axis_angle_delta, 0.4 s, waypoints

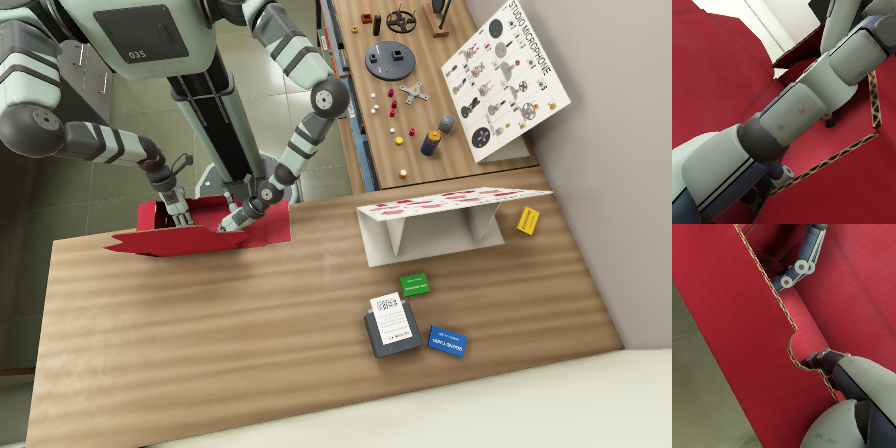R 346 -74 806, -10 -2 -99, 98 18 -10, 81, tips 12 -31 89, 18 110 90, 4 112 89, -10 111 88. L 433 44 814, -1 -39 -92, -51 79 -33, 37, tips 103 -2 27, 18 -52 105, 3 -52 105, -11 -53 102. Base. Camera 830 279 1754, -36 8 -93, 19 98 2

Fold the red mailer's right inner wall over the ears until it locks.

right position: 0.0 0.0 -0.4; rotation: -0.13 0.99 -0.08 1.5; thumb: 0.0 0.1 0.0; index: 0.0 -0.1 0.1; middle: -0.1 -0.1 0.3; ring: 0.0 -0.1 0.1
left position: -0.2 0.0 4.2; rotation: -0.25 0.96 -0.12 0.7; gripper: 3.7; thumb: -0.1 0.1 -0.1; index: -0.1 0.0 0.0; middle: 0.0 0.1 0.0; ring: 0.0 0.0 0.0
base: 0.0 0.0 0.0
